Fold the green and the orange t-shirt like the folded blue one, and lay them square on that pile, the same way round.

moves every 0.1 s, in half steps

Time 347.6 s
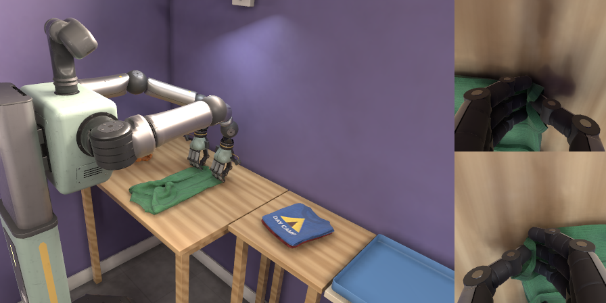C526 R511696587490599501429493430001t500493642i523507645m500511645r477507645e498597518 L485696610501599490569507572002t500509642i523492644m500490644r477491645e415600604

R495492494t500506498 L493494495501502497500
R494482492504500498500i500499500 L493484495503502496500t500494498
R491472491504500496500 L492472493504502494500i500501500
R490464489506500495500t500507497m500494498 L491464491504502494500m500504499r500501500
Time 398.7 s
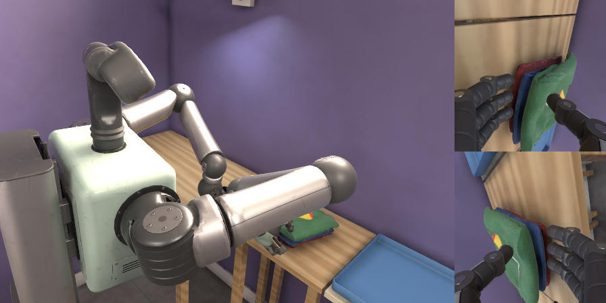C526 R563681469562562548445578471041t500470645i523529647m500529647r477528647e564589402 L541681501569562538548422540042t500530645i523471646m500471647r477472647e470591531

R495470485490500516500 L485470501490500516500
R496462484487498520500 L484462504487502520500
R498456483487498522500 L484456504487502522500
R498456483485498523500 L487454504485502523500
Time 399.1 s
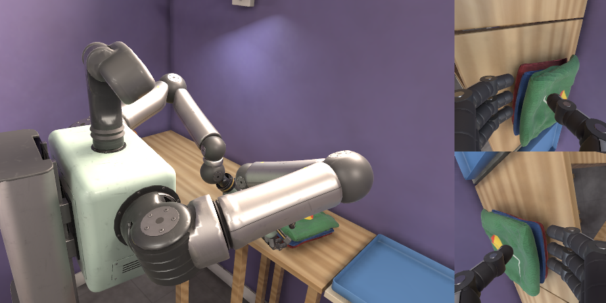C526 R562674465553574542435567464042t500470645i523529647m500529647r477528647e567582391 L538674502560574532559433545042t500530645i523471646m500471647r477471647e462583534

R501454484485498523500 L487452506485502523500
R503458487486498521500 L487458506486502521500
R504462489487498520500 L488462504487502520500e476470501
R500472491492498515500 L492472502490502516500
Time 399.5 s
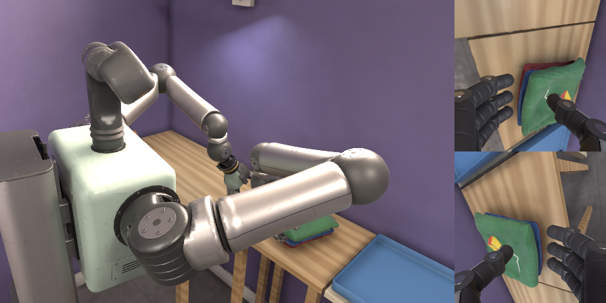C526 R562665462539585534426552457042t500470645i523529647m500529647r477528647e568576380 L535665503548585522569448551042t500530645i523471646m500471647r477471647e454576536

R499480494494498510500 L496480500494502510500
R500490496 L496488502496500504500
hold
hold
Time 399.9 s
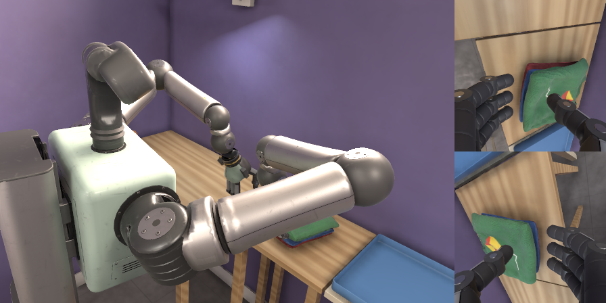C526 R562662461535588532424547455042t500470645i523529647m500529647r477528647e568574378 L534662503544588519571453552042t500530645i523471646m500471647r477471647e452574536

hold
hold
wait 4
R504500507502498499500i500499500m500499500r500499500 L507500501502502499500m500501500
R513500516501494497500t500504499i500498499m500497499r500497499 L521500505504506498500t500496499i500501500m500502499r500502499
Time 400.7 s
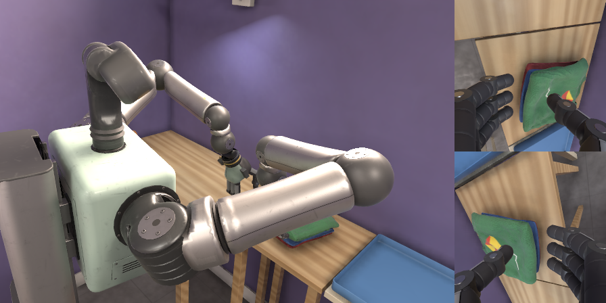C526 R562663462535588533425547455041t500470645i523529647m500529647r477528647e568575378 L535663503544588519572453552042t500530645i523471646m500471647r477471647e452575536

R525500528502490495500t500501500i500498500m500498500r500498500e501506506 L537502511504510496500t500499500m500502500r500501500
R536502540504486491500t500504500i500496500m500496500r500497500e502510508 L551502517505514493500t500496500i500504500m500504500r500504500
R547502553505482488500t500502500i500499500m500498500e504516509 L564502521509516491500t500498500i500501500m500501500r500501500
R552502559505480488500t500500501i500499500e506522508 L572504524508518489500t500500501m500501500
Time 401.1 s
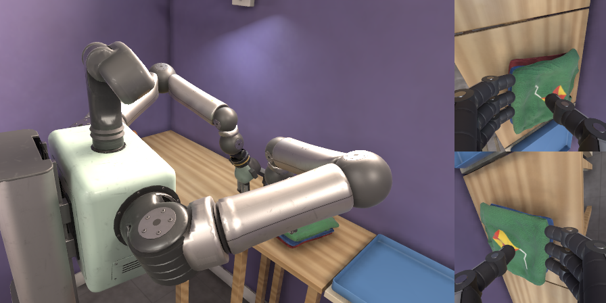C526 R570663471536585538432552448035t500472645i523526647m500525647r477525647e568577380 L546663507549585518574448542036t500527645i523474646m500474647r477474646e455577536

R556502563507478487500t500503500i500497500m500497500r500497500e505524511 L581504524510522488500t500497500i500503500m500503500r500503500
R557504565509478487500t500502500i500499500m500498500r500499500e504524513 L585506527510522488500t500498500i500501500m500501500r500501500
R561504568508478485500t500507498i500496499m500496499r500496499 L585504527510522488500t500494499i500503500m500503500r500503500
R559506564506478486500t500502500i500498500m500498500r500497500 L581506527508520489500t500498500
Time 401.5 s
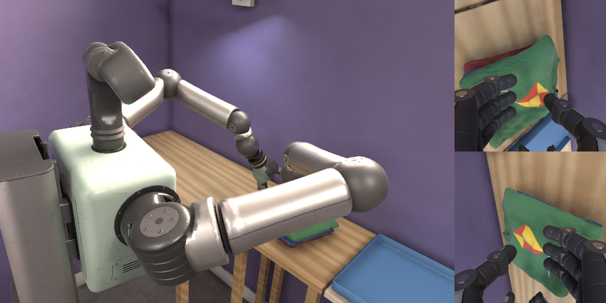C526 R583665486537579548447561441031t500475645i523524646m500523646r477523647e569581383 L565665513558580515575440526032t500525645i523475646m500475646r477475646e460582535

R555506562505480488500t500504500i500496500m500496500r500496500 L576506527508518489500t500496500i500504500m500505500r500504500
R547508555504484491500t500503501i500496501m500496501r500496501 L568508524506516490500t500496500i500504500m500505500r500504500
R540506545505488493500i500496500r500497500 L556508519505512493500i500504500m500505500r500504500e529518486
R532508533504492496500t500502500i500499500m500499500 L543508514504508494500t500499500i500501500m500500501r500501500e527516487
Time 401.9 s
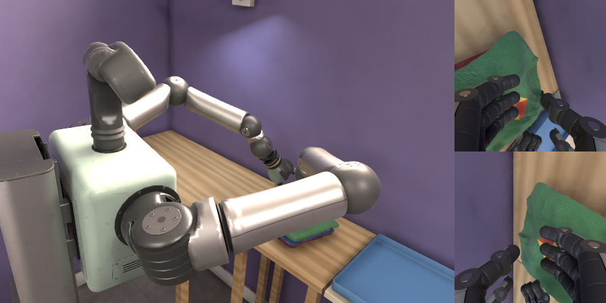C526 R594667499536575555459566437023t500478645i523520647m500519647r477519647e569586388 L580667519565575512574434514023t500521645i523479646m500480646r477480646e466587532

R522510522t500507498i500496499m500496499r500496499 L530510510t500497499i500501500m500502500r500501500e523516488
R516516514t500501500i500499500m500499500r500499500 L520516508t500499500m500501500
R510520511t500504499i500497499m500497499r500497499 L514520506500500500500
R506524508t500499501i500500501m500501500r500501500 L509524504t500495499i500503500m500504499r500503500
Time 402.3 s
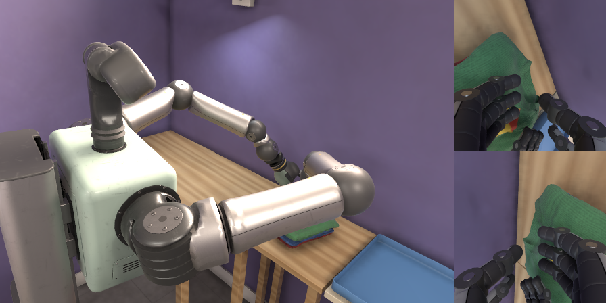C526 R598670503535574557460567437018t500481644i523518646m500517647r477517646e568590392 L586670521566574511573433513021t500520644i523480646m500481647r477480646e470590531

R504526503t500499501 L504526503t500490497i500505499m500506498r500505499
R501526497 L498526501t500501501i500500501m500500499r500500501
R496528497 L497528499i500500501m500498500r500500501
R497530499 L496530497m500497501
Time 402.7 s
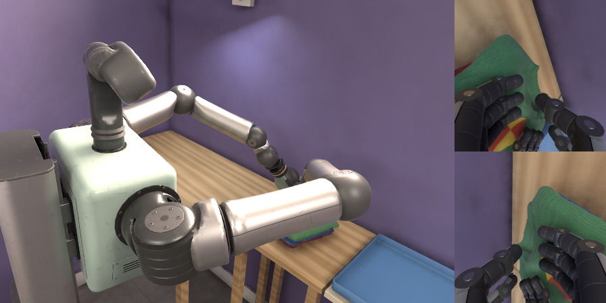C526 R599677504535574557460567437019t500481645i523518647m500518646r477517646e568594393 L587677521566575511573433513016t500517644i523482647m500484646r477482647e471593530

R497530499 L496530497
R497526499 L497528499
R499518498i500500499 L499520498
R499514498 L499516498i500499500r500499500
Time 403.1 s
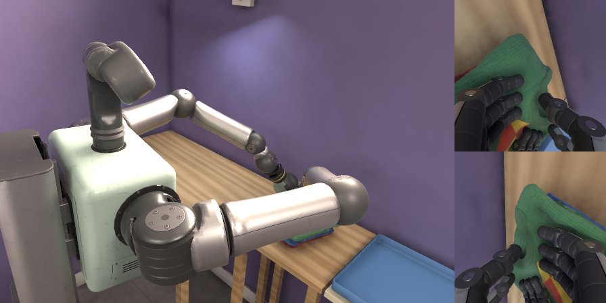C526 R599682504535574557460567437019t500480645i523517647m500517646r477517646e568597394 L586681521566574511573433513018t500520645i523484646m500484646r477484647e472596530

R499510498r500501501 Lm500498501r500498500
Rm500502501r500502501 Li500497500m500497501r500497500
Ri500503501m500503501 Li500496501r500496501
Rr500503501 L499512498i500495501m500496502r500495501
Rm500504502 Lm500495502
Ri500504502r500504501 Li500494502r500494502
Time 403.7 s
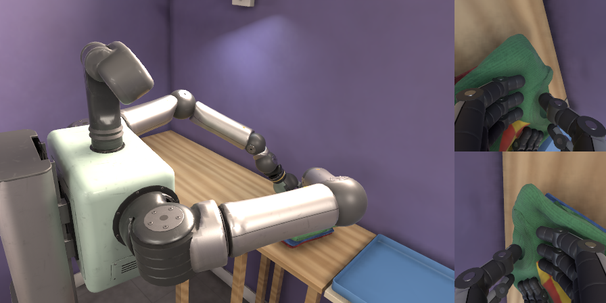C526 R599682504535574557460567437018t500480645i523517646m500516647r477517647e568598394 L586682521566574511573433513018t500520645i523484646m500484646r477484646e472597530

Rm500505502 Li500494502m500494502r500493502
Ri500504501m500505501 Li500493502
Ri500504501 Lr500493502
Rr500504501 Li500493502m500494501
Ri500504501m500505501 L499514498m500494501r500493502
R499506498 L499512498m500494501
R499496498i500505501m500505501r500504500 L499504498i500493502r500493502
R499484498m500505501e497484499 L499492498m500494501
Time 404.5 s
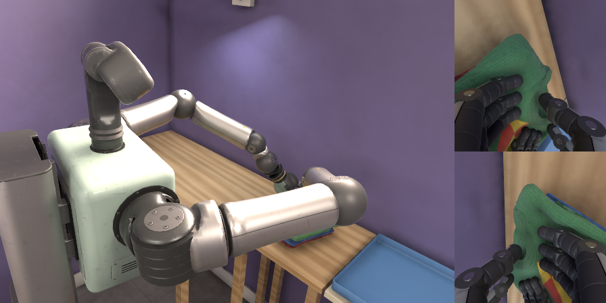C526 R599682504535574557460567437020t500480645i523518647m500518647r477518647e568597394 L587681521566575511573433513020t500520645i523482647m500482647r477482647e472597530

R499468498 L496474497
R498454496i500502500 L496458497
R498454496i500498500m500499500r500498500 L496454497i500498501m500499501r500498500
R494466496i500497499m500497499r500497500 L496464496i500503499m500503500r500503499
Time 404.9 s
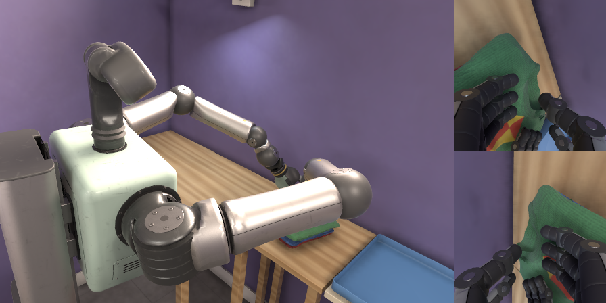C526 R599674504535574557460567437024t500480645i523521647m500522647r477521647e568592393 L587674521566574511573433513025t500520645i523477648m500477648r477477648e470593531

R487482491 L487482491i500505499m500505499r500505499
R476494483 L474494484r500505499
R459498471i500499500 L457498472i500503499e483490511
R445498461m500499500 L444496463e476486514
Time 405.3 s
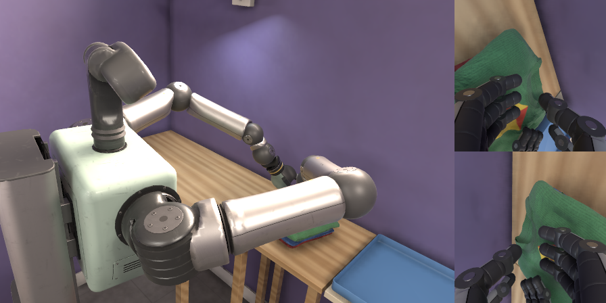C526 R594672500535574557460567437021t500480645i523519647m500519647r477518647e569590389 L581672518566574511573433513021t500520645i523481647m500481647r477481647e467590533

R438498457 L437496460e474490515
R441500458 L441500462e478496513
R453500465 L452502471e482494509
R469500478 L469500478e489498505
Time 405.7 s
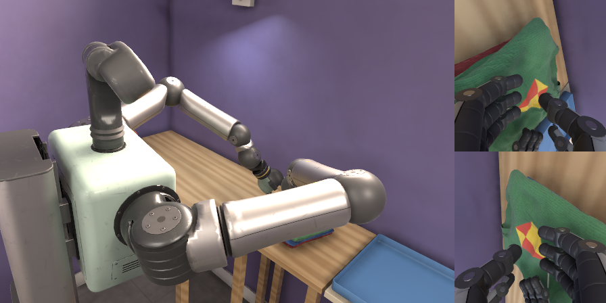C526 R582672492536574557461567437020t500480645i523518647m500518647r477518647e570588383 L569672510566574511573433513020t500520645i523482647m500482647r477482647e461587536

R483506488 L483506488
R494514496 L494514496
R497524499 L497524499
R500530500 L499530498
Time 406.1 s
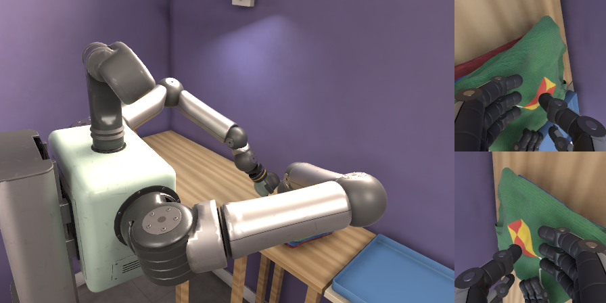C526 R580675490536574557460567437020t500480645i523518647m500518647r477518647e571589383 L567676509566574511573433513020t500520645i523482647m500482647r477482647e461589536

R499532498 L499530498
R497530499 L497530499
R497524499 L499524498
R498518496 L497518499
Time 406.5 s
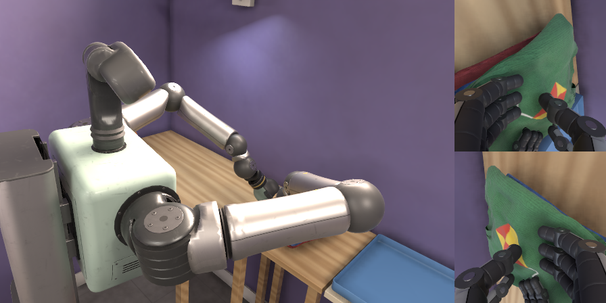C526 R580682490536574557460567437019t500480645i523518647m500517646r477518647e571593384 L567681509566574511573433513020t500520645i523483646m500483646r477482647e462593536

R499510498 L497514499
R499506498 L499510498
R500498500 L500502500i500496501m500497501r500497500
R502488499m500503501r500502500e498488501 L502492499i500495502
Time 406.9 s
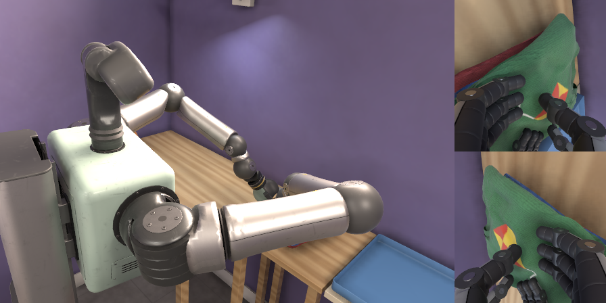C526 R580682490536574557460567437018t500480645i523516646m500516646r477517646e571594384 L567682509566575511574433513018t500520645i523485646m500484646r477484646e462593536

R499472498i500503501 L500476500m500496502
R497460499m500503501 L499464498i500496502m500497501r500497501
R497456499i500501500 L498456496i500498501r500499501
R498456496t500499500m500501500 L496454497i500500499r500499500
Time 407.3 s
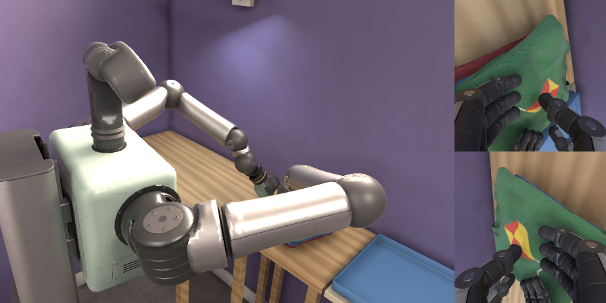C526 R580675490536574557460567437021t500480645i523519647m500519647r477518646e571589383 L567675509566574511573433513022t500520645i523480648m500481647r477481647e461590536

R497460495498502501500 L494460501498498501500t500501500m500500499e498476496
R497464490497506504500t500498500i500501500r500501500 L490466503497494504500
R497468481495510507500m500501500 L484466504495490507500t500502500i500499500
R496466475494514510500 L475464504494486510500m500499500r500499500
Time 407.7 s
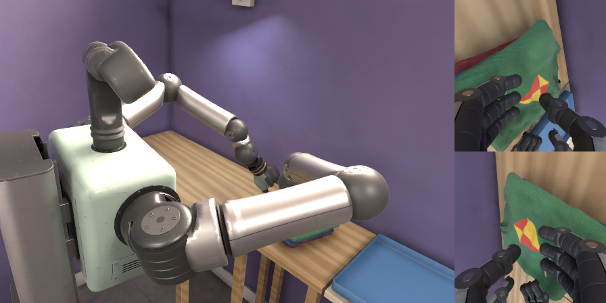C526 R580668488536576554456564437023t500479645i523519647m500519647r477519646e570584382 L565668509563577512575436517022t500521645i523481646m500481646r477481646e459584536

R496464469493518513500t500498500i500502500m500502500r500502500 L468462507493484513500t500502500i500498500m500498500r500498500
R493464463492520515500t500499500m500501500 L464464509489480514500r500499500
R494466461488522517500t500498500i500502500m500502500r500502500 L462466510488478517500t500502500i500498500m500498500r500498500
R496468460488522517500t500499500m500501500e489470501 L462468510488478517500r500499500
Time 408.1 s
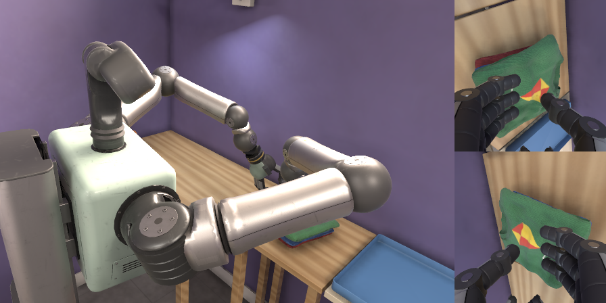C526 R579660480534583543440555441026t500478645i523521647m500521647r477521647e569578380 L558661511553584514577446533026t500522645i523479647m500479646r477479647e457578535

R496472462490522516500t500498500i500502500m500502500r500502500 L464470509488480517500t500502500i500498500m500498500r500498500
R496474462490522516500i500501500m500501500r500501500 L462474510490480516500i500499500m500499500r500499500
R496478466490518516500t500497500i500502500m500502500r500502500 L469476509491482513500t500502500i500498500m500498500r500498500e498478492
R495482471493516513500t500499500i500501500m500501500r500501500 L472482507493484513500i500499500m500499500r500499500
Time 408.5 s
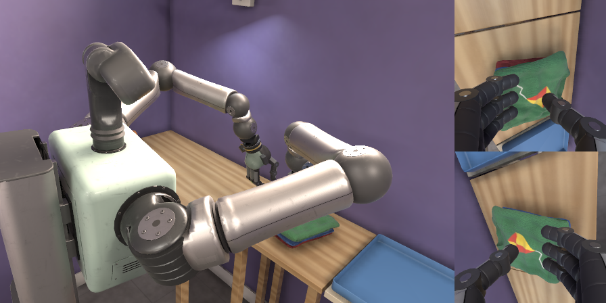C526 R578655472529590532426542448029t500476645i523522647m500522647r477522647e567574379 L550655514541590514577457548029t500524645i523477647m500477647r477478647e455574534

R496486479495512507500t500497500i500503500m500503500r500503500 L479486504494488510500t500503500i500497500m500498500r500497500
R497490486496508504500r500502500 L487490500496494506500i500498500m500498500r500498500
R499494494497504504500 L492494502
R499498498
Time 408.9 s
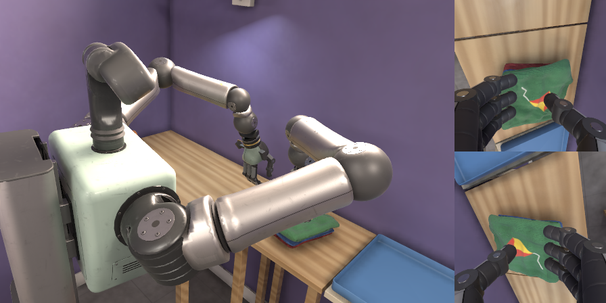C526 R578653469527592527421538452034t500473645i523525647m500525647r477525647e567572378 L547653514536592514576463553034t500527645i523475647m500475647r477475647e455572534

hold
hold
R496498497 L498500496501502502500
R495498494501500502500 L497500495503508501500
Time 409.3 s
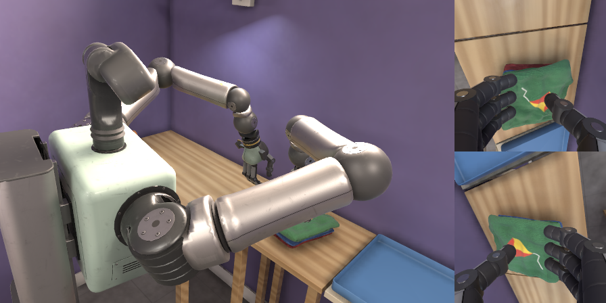C526 R578653469527592527421537452035t500473645i523525647m500525647r477525647e567572379 L547653514535593514576463553034t500527645i523475647m500475647r477475647e455572533

R494498492 L496498493504516503500
R490498489502502504500 L495498489505524506500
R487496488502502504500 L493498486509534509500
R486496485503502505500 L493498486512542510500
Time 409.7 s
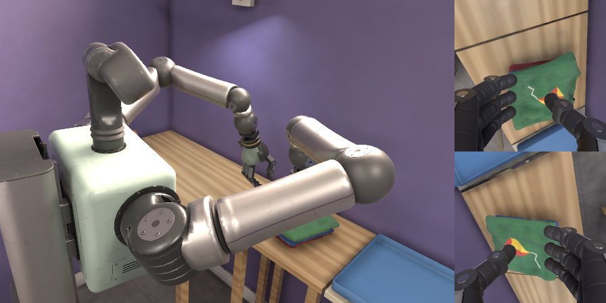C526 R576653467525593528419536453035t500473645i523525647m500525647r477525647e567573376 L546653513534593512586464536034t500527645i523475647m500475647r477475647e455571533

R487496482503504505500 L492500484513550513500
R484496481502504508500 L490500480516558514500
R481496480502504508500 L489498479519566515500e515478481
R480496479504504507500 L489498479520572517500e520476477
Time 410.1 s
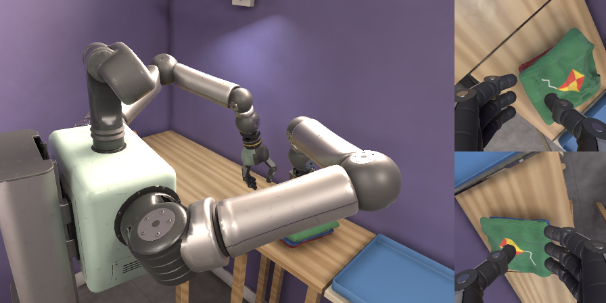C526 R573652463521593529416532456035t500473645i523525647m500525647r477525647e568573372 L544654509528595510596472493034t500527645i523475647m500475647r477475647e458567530

R479496477504504507500 L491498478521578519500e524476472
R479496477502504508500 L491500478521580521500
R480496479502504508500 L488500477521582521500
R480496479504504507500r500501500 L488498477521584521500i500499500m500499500r500499500
